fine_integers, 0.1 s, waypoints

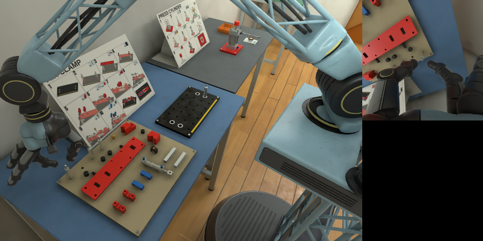R 633 545 969, 0 -1 -100, 38 92 -1, 23, tips 0 -24 176, 30 124 157, 0 22 178, -30 124 157. Camera 109 683 1547, 42 -60 -68, -79 -61 5
63302,54479,96946,6104,30808,-161,2294,0,-2410,17597,3034,12442,15715,0,2214,17824,-3034,12442,15714

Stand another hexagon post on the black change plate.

63264,54440,96340,6131,30759,-40,2307,0,-2427,17593,3034,12419,15776,0,2223,17819,-3034,12415,15778
